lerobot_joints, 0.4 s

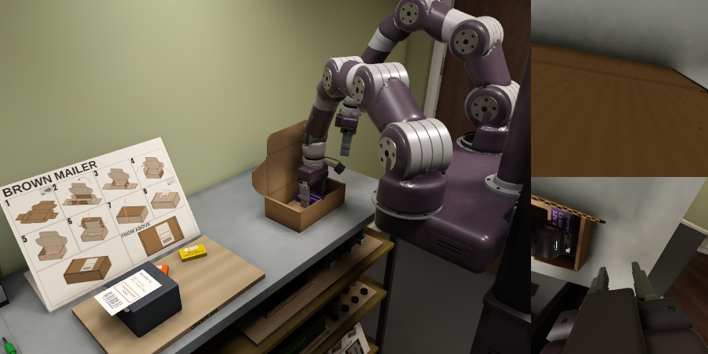R joints 2 27 32 88 5 28 -39, 481 -193 141, 7 4 -100, 54 -84 1, 44. L joints -28 60 23 65 0 33 31, 480 -31 16, -1 1 -100, 5 -100 -1, 68. Torso joints 780. Base. Camera -253 846 682, 66 -60 -46, -69 -73 -3
{"right_j1.pos": 1.8, "right_j2.pos": 27.4, "right_j3.pos": 31.8, "right_j4.pos": 88.3, "right_j5.pos": 5.0, "right_j6.pos": 28.3, "right_j7.pos": -38.5, "right_grip.pos": 47, "left_j1.pos": -27.7, "left_j2.pos": 59.6, "left_j3.pos": 22.8, "left_j4.pos": 65.0, "left_j5.pos": -0.3, "left_j6.pos": 33.0, "left_j7.pos": 30.7, "left_grip.pos": 72, "t1.pos": 779.6, "forward.pos": 0.0, "left.pos": 0.0, "turn_left.pos": 0.0}

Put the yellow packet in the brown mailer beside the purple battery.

{"right_j1.pos": 1.7, "right_j2.pos": 27.4, "right_j3.pos": 31.8, "right_j4.pos": 88.4, "right_j5.pos": 5.0, "right_j6.pos": 28.3, "right_j7.pos": -38.5, "right_grip.pos": 47, "left_j1.pos": -27.6, "left_j2.pos": 51.6, "left_j3.pos": 22.7, "left_j4.pos": 70.0, "left_j5.pos": -0.3, "left_j6.pos": 36.2, "left_j7.pos": 30.5, "left_grip.pos": 72, "t1.pos": 779.6, "forward.pos": 0.0, "left.pos": 0.0, "turn_left.pos": 0.0}
